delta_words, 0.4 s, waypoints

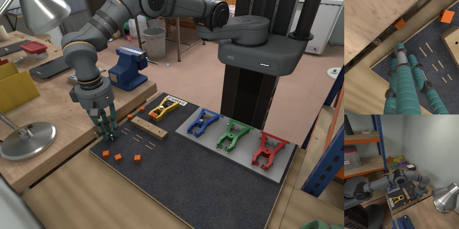R -248 500 503, 0 100 0, 56 0 83, 26. Base. Camera 529, -4 65 76, 100 7 0

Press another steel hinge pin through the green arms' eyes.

R right 0 close 17 B500500500
